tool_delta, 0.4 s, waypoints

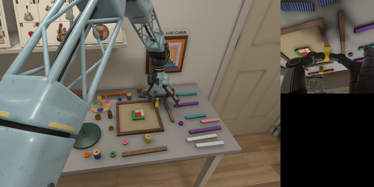R 100 602 674, 2 96 -26, 99 -6 -15, 10, tips 0 -18 158, 30 114 165, 0 15 160, -30 115 165. Camera 679, 0 63 78, 100 -1 0

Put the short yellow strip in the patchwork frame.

R493450502518496562497t500502499i500500500m500498499r500500500
